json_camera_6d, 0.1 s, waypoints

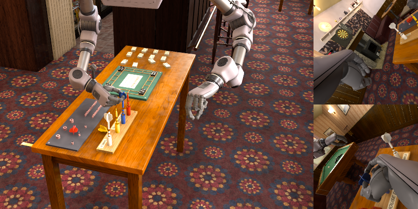R -146 -34 1571, 90 10 43, 23 73 -65, 2, tips 15 32 108, 21 54 110, 5 45 63, -12 43 56, -28 39 51. L 141 43 1328, -15 98 12, 84 6 54, 12, tips 15 -33 124, 22 -61 125, 5 -60 125, -11 -40 66, -27 -38 59. Base. Camera 940, 2 -85 -52
{"right": {"position": [-0.146, -0.034, 1.571], "rotation": [0.380, -0.680, -0.626, 0.228, 0.725, -0.649], "gripper": 0.002, "thumb": [0.015, 0.032, 0.108], "index": [0.021, 0.054, 0.110], "middle": [0.005, 0.045, 0.063], "ring": [-0.012, 0.043, 0.056], "little": [-0.028, 0.039, 0.051]}, "left": {"position": [0.141, 0.043, 1.328], "rotation": [-0.520, -0.178, 0.835, 0.841, 0.060, 0.537], "gripper": 0.012, "thumb": [0.015, -0.033, 0.124], "index": [0.022, -0.061, 0.125], "middle": [0.005, -0.060, 0.125], "ring": [-0.011, -0.040, 0.066], "little": [-0.027, -0.038, 0.059]}, "base": [0.000, 0.000, 0.000]}

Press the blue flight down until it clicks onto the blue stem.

{"right": {"position": [-0.147, -0.034, 1.571], "rotation": [0.417, -0.699, -0.581, 0.346, 0.714, -0.609], "gripper": 0.000, "thumb": [0.016, 0.038, 0.106], "index": [0.021, 0.048, 0.106], "middle": [0.005, 0.045, 0.063], "ring": [-0.012, 0.043, 0.056], "little": [-0.027, 0.040, 0.051]}, "left": {"position": [0.141, 0.043, 1.329], "rotation": [-0.520, -0.178, 0.835, 0.842, 0.060, 0.537], "gripper": 0.012, "thumb": [0.015, -0.033, 0.124], "index": [0.021, -0.060, 0.125], "middle": [0.005, -0.061, 0.125], "ring": [-0.012, -0.041, 0.065], "little": [-0.027, -0.038, 0.059]}, "base": [0.001, -0.001, 0.001]}
